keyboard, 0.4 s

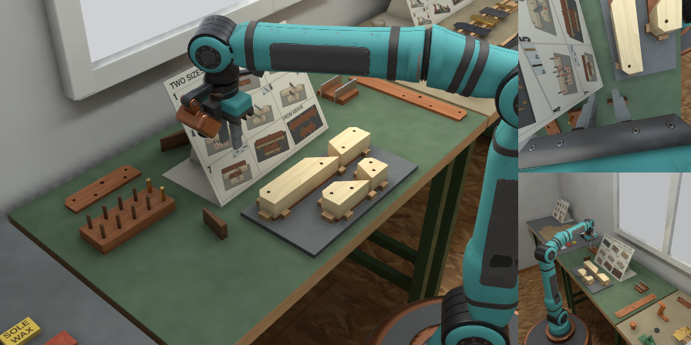R -63 701 1060, 9 99 10, 75 0 -66, 27. Base. Camera 1730, 0 60 80, 100 1 0

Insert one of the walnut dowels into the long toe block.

> a93 f6 s19 k3 j3
